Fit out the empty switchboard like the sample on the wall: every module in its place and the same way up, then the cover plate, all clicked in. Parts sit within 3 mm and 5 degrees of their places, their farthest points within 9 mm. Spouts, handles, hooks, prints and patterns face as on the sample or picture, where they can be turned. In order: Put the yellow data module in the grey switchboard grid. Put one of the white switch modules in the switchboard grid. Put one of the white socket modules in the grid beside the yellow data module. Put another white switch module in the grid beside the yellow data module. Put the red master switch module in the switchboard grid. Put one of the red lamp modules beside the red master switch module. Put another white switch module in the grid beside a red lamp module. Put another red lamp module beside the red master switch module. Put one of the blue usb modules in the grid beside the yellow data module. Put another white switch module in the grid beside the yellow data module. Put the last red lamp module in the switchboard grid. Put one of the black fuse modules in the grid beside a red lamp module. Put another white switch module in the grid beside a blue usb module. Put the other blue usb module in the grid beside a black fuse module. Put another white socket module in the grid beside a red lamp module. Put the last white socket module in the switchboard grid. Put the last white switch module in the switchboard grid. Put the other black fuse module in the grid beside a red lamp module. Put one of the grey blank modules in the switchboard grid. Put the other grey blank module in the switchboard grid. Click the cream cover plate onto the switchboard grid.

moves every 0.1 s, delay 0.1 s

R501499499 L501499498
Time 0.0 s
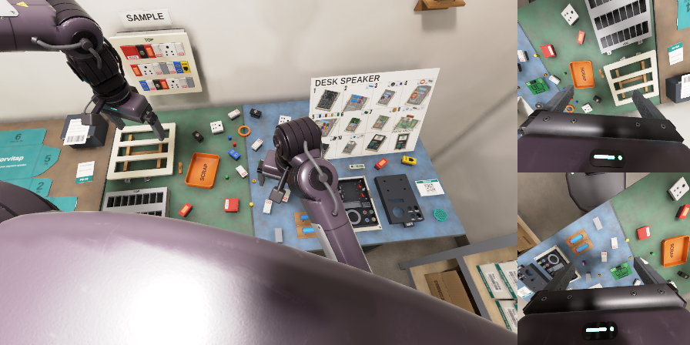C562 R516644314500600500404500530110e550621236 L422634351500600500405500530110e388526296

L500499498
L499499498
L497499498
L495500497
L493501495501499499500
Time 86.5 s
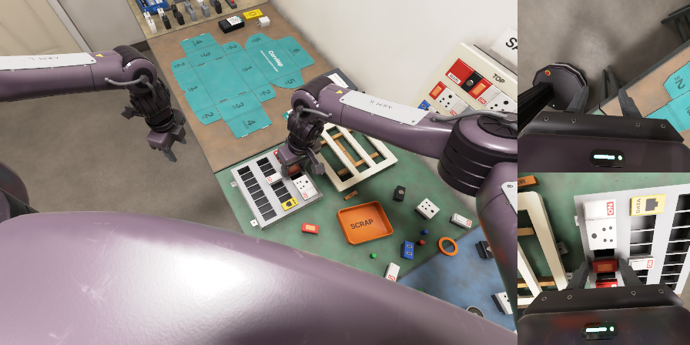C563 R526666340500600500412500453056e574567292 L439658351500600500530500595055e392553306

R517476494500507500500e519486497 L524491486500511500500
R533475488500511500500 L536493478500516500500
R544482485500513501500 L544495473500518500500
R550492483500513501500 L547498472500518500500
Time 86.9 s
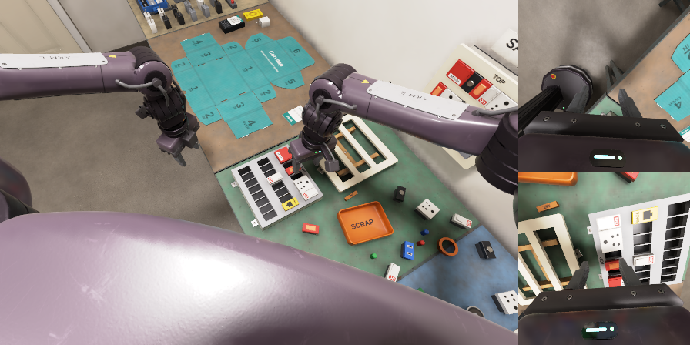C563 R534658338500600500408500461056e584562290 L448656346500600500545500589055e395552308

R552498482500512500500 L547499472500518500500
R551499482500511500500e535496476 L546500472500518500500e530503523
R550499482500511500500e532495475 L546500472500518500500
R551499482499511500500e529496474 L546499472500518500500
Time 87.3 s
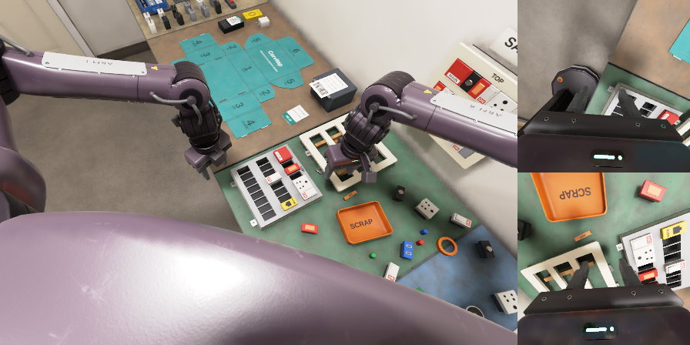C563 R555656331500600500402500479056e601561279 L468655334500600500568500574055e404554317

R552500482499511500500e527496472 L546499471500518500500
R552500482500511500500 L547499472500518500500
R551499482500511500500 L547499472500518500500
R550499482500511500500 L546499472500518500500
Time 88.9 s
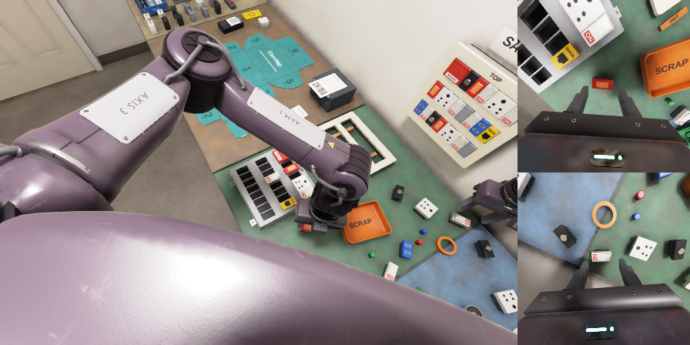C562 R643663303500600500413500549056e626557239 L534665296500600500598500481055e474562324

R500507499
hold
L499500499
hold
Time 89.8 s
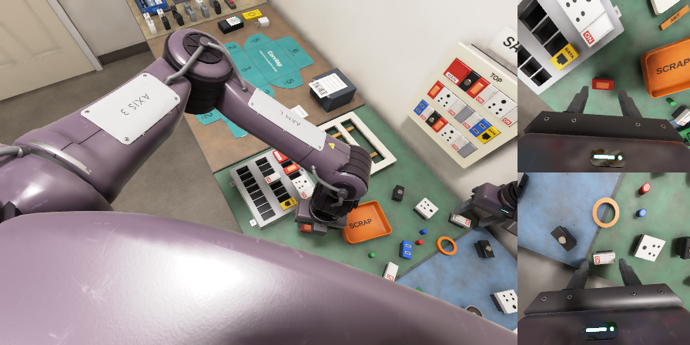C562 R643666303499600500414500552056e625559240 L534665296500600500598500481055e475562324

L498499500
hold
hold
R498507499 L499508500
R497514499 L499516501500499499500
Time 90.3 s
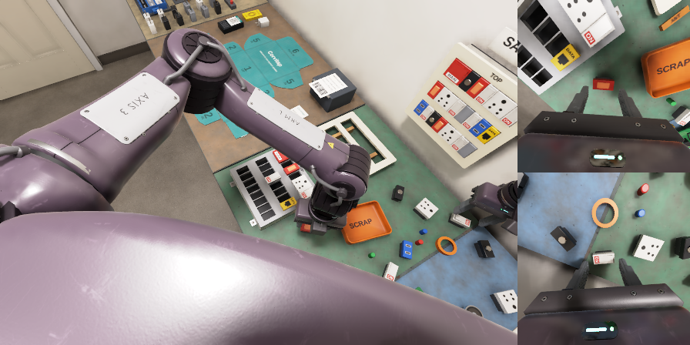C562 R643665303499600500414500552056e625559240 L534665296500600500598500481055e474562324

R498516498e497505511 L498517502
R498513498500499499500e497504508 L498514503500499500500
R498506499 L499508500
L499502499
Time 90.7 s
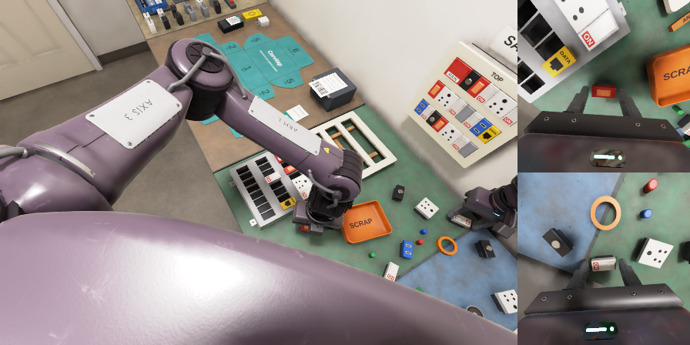C562 R642671302500600500414500551056e624561242 L534671297500600500598500482055e475566323

hold
hold
R499499499500500500460 L498499500501500500460
R499499499500500500460 L499499500501500500460
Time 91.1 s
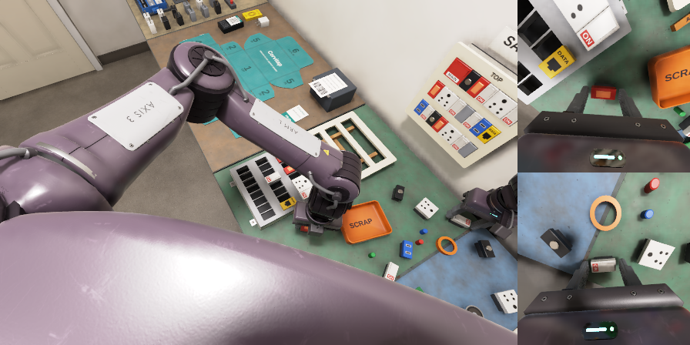C562 R642672302500600500414500551056e624561243 L534672297500600500598500482055e475566323

R498499499500500500460 L499499499500500500460
hold
R499499499500500500460
R499499499500500500490 L499500500500500500460
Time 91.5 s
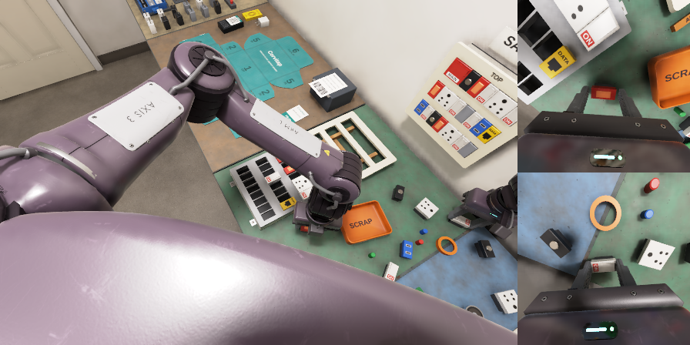C562 R642672302500600500414500551044e624561242 L534672297500600500598500482048e475566323

R499499499500500500490 L499500500500500500490
R499499499500500500490 L499500499500500500490
L499500499500500500490
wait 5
R498491500 L499492499
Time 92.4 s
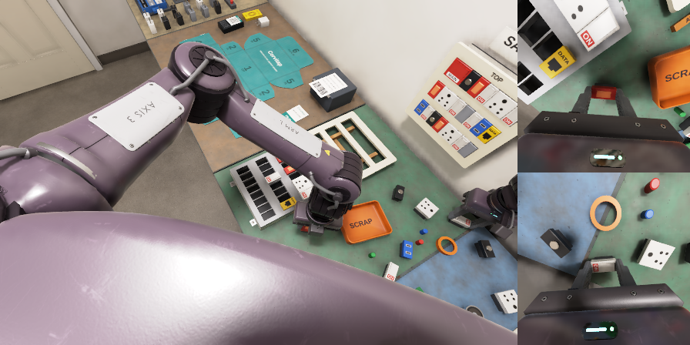C562 R643672302500600500414500551044e624561243 L534672297500600500598500482043e475566323

R498481500500498500500 L498482500500499499500
R495468500500492500500 L495469503500495499500
R490460501500486500500 L490459506500491500500
R481462504500483500500 L481460514500488500500e477477512
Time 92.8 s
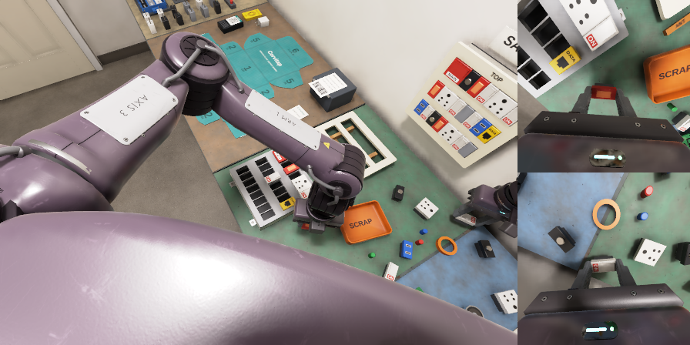C562 R641665302500600500411500546044e625558240 L533665298500600500599500486043e472563325

R472469507500482500500 L472468523500487500500
R463479510500482499500 L466480530500488500500
R456487513500482500500 L462490533500489501500
R451493514500482500500e496498518 L460496534500490500500
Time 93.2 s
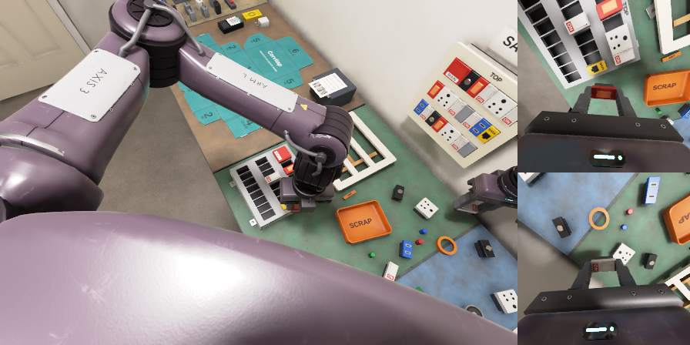C562 R631652306500600500402500521044e627553238 L523651307501600500600499504043e458554330

R449497514500483500500e494499523 L460499534500490500500
R448499514500484500500e493500524 L461500533500491500500
R448500513500483501500 L461500533500491500500
R449499513500483501500 L460499533500490500500e463495494
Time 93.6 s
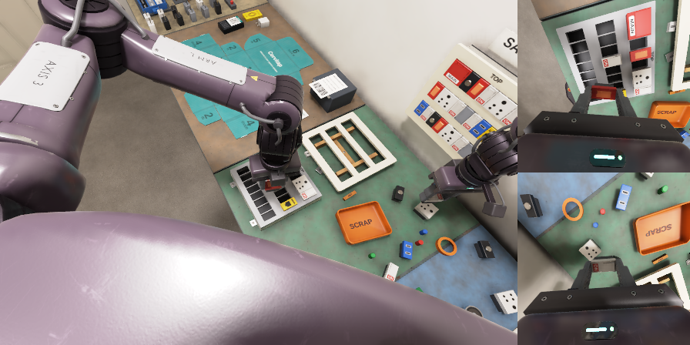C562 R609650312500600500400500494044e625553246 L506650322500600500598500519043e439551331

R448499514500483500500 L460499534500490500500e468492493
R448500514500483500500 L460500533500490501500
R448500514500483500500 L461501532501490500500
R448498514501484500500 L465502531501491500500
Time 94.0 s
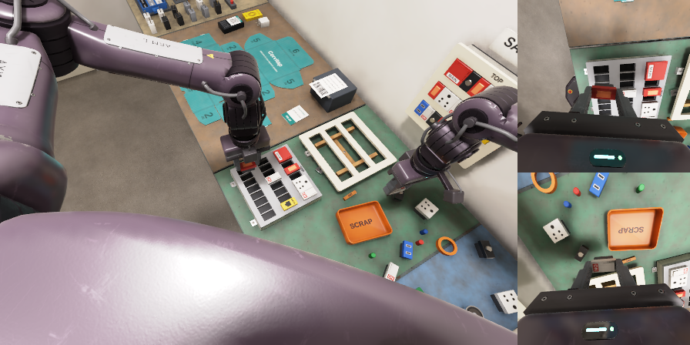C562 R587650318500600500405500468044e620554258 L489650337500600500594500534043e423549327

R449499513500484500500 L469504526500492500500
R450499513500483500500 L479505517500494500500
R449499514500483500500 L488506509501496500500
R450499514500483501500e465501533 L495503503
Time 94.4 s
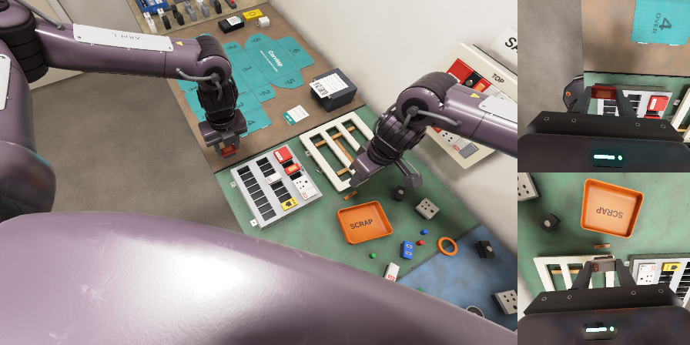C563 R565650325500600500416500445044e610556272 L476652348500600500589500545043e415549323

R450500513501483501500e463499531
R450501513501483500500
R452503513501483500500 L501499498
R459507511500484500500
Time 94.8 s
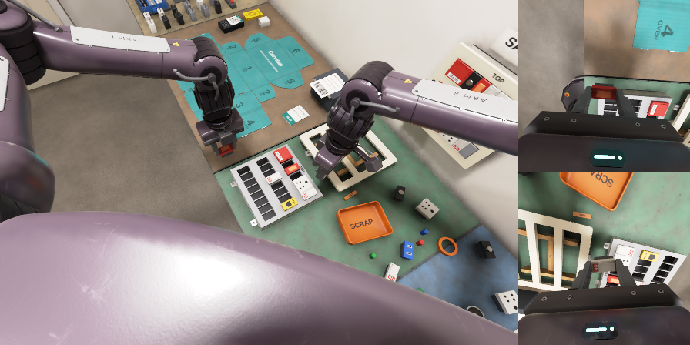C563 R542650331500600500434500425044e594556285 L475653350500600501589499546043e414550323

R469512508500485500500
R482513504501489501500
R493511500501492501500
R499506499500484500500
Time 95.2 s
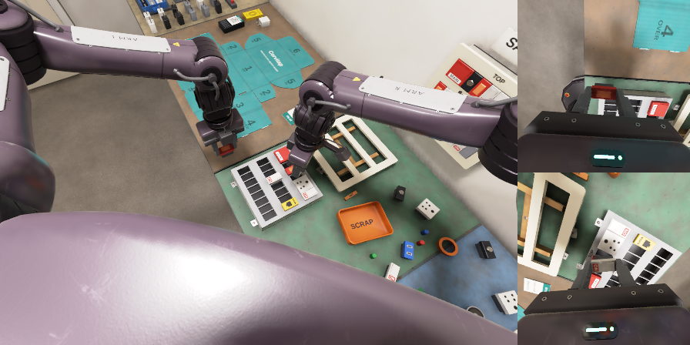C563 R528655335500600500451500413044e581558291 L475653349500600501589499546043e415550323

R501501499500474500500
R501499499500464500500e494488504
R500499499500457500500
R500499499500454500500
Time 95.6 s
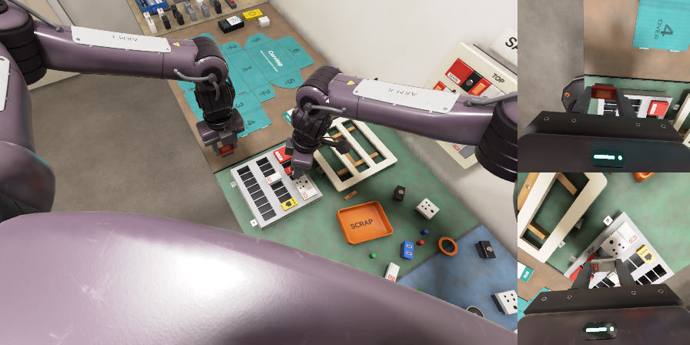C563 R527657336500600500479500402044e579556293 L475653349500600501589500546043e414550323

R501499498501453500500
R502499498501453500500
R501499498500453500500e491486504
R500499499500454500500
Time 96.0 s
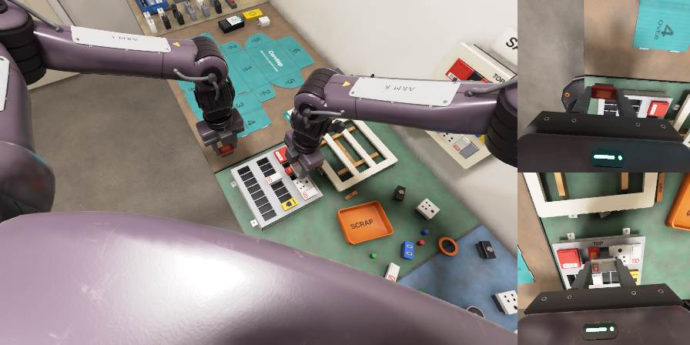C563 R527657335500600500547500412044e577551294 L475653349500600501589499546043e414550323

R500499499500454500500
R500499498500453501500e489486502
R501499498500453501500
R502499499500453500500e495494501
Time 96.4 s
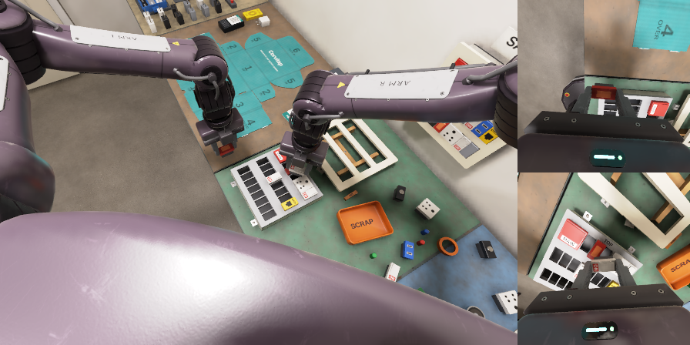C563 R527657335500600500596500473044e573543295 L475653349500600501589499546043e414550323

R501499499500455500500e499504501 Le505498503
R500499499500465500500
R501499499500476500500
R501499498500487500500
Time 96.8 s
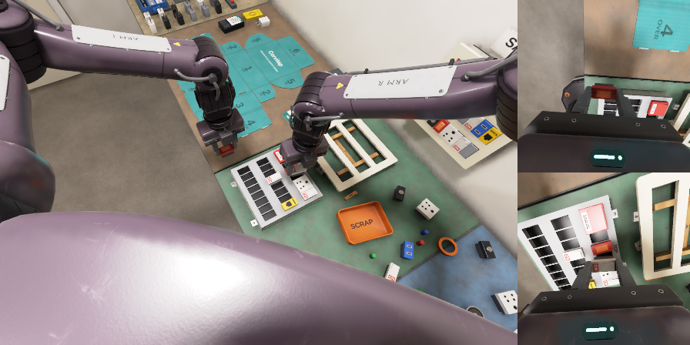C563 R527657335500600500593500536044e572542295 L475653349500600501589499546043e415549323

hold
hold
hold
hold
hold
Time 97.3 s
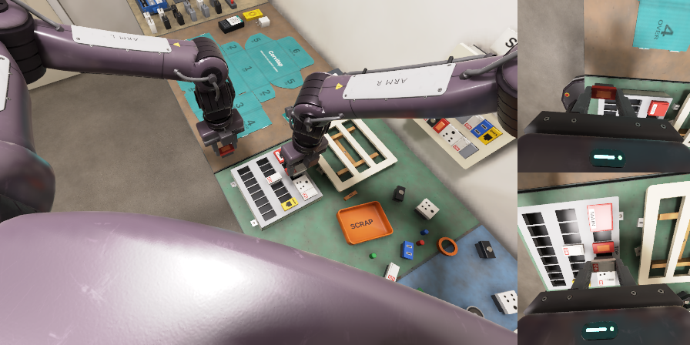C563 R527657335500600500588500547044e571541295 L475653349500600501589499546043e415549323

R502500498 L502499498
L503499498
R502500498
hold
hold
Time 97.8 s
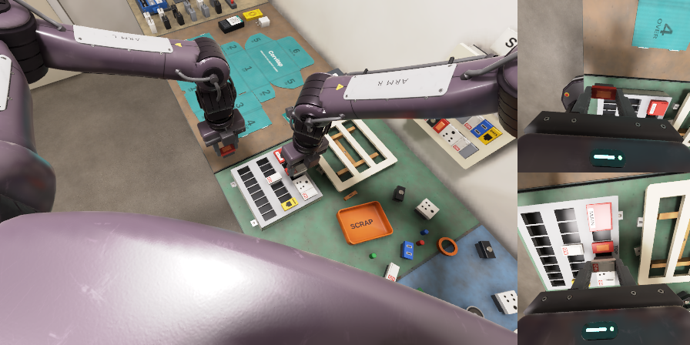C563 R528657335500600500588500547044e572541295 L476653349500600501589499546043e415549323

R500505498
R499511499
R500512499501499500500
R501509499
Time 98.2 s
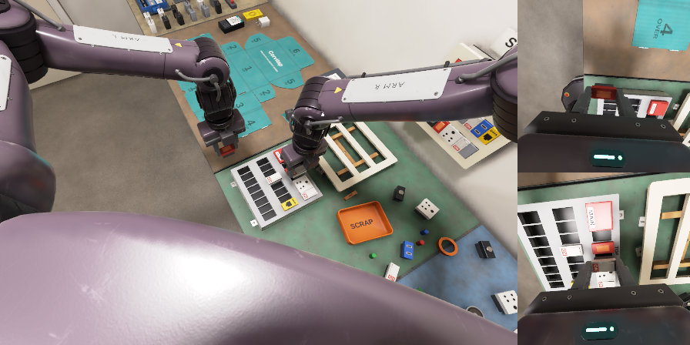C563 R528660335500600500589500547044e571543295 L476653349500600501589499546043e415549323

R500506499
R500506498
R500508498
R501509498e500515501
